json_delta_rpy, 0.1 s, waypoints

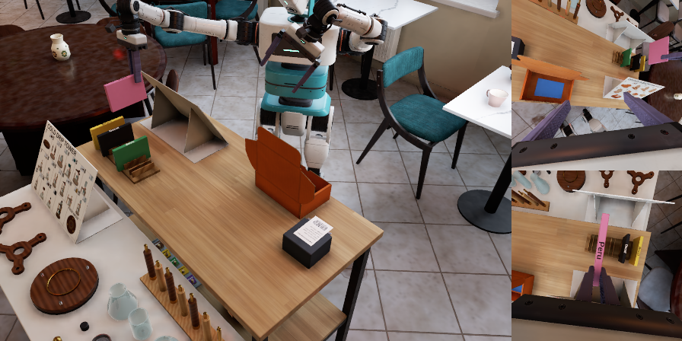R 494 -551 1163, 18 1 -98, -55 -83 -11, 14. L 529 -7 1254, 0 -50 -87, -26 -84 48, 128. Base. Camera 1836 178 1943, -75 -15 -64, -20 98 1

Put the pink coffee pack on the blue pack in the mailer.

{"right": {"position": {"x": -2.2, "y": 64.6, "z": 6.7}, "rotation": {"roll": 6.3, "pitch": -3.9, "yaw": 2.8}, "grip": 0.00}, "left": {"position": {"x": 0.5, "y": 0.2, "z": 0.7}, "rotation": {"roll": 0.5, "pitch": -0.3, "yaw": -0.6}}}
